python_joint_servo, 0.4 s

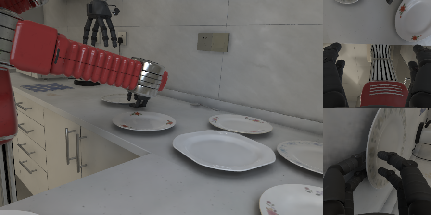R joints 82 11 -83 55 -63 46 124, 681 112 851, 14 80 -59, 10 58 81, 14, tips 18 -22 147, 18 9 147, -18 9 147, -18 -20 146. L joints 128 25 -93 94 -60 98 -19, 467 67 1111, 0 0 -100, 0 -100 0, 126, tips 18 74 147, 18 -74 147, -18 -74 147, -18 74 147. Torso joints 348. Camera -78 -808 1120, 70 67 -24, 70 -71 5
right.servo_j([1.427, 0.190, -1.448, 0.961, -1.091, 0.795, 2.171])
right.gripper.move(0.014)
right.move_thumb(0.018, -0.022, 0.147)
right.move_index(0.018, 0.009, 0.147)
right.move_middle(-0.018, 0.009, 0.147)
right.move_ring(-0.018, -0.020, 0.146)
left.servo_j([2.238, 0.429, -1.624, 1.644, -1.055, 1.708, -0.332])
left.gripper.move(0.126)
left.move_thumb(0.018, 0.074, 0.147)
left.move_index(0.018, -0.074, 0.147)
left.move_middle(-0.018, -0.074, 0.147)
left.move_ring(-0.018, 0.074, 0.147)
torso.move(0.348)

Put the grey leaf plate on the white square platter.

right.servo_j([1.250, 0.239, -1.212, 0.997, -0.928, 0.751, 1.880])
right.gripper.move(0.000)
right.move_thumb(0.018, 0.011, 0.131)
right.move_index(0.018, -0.032, 0.117)
right.move_middle(-0.018, -0.032, 0.117)
right.move_ring(-0.018, 0.023, 0.121)
left.servo_j([2.239, 0.429, -1.624, 1.644, -1.055, 1.709, -0.332])
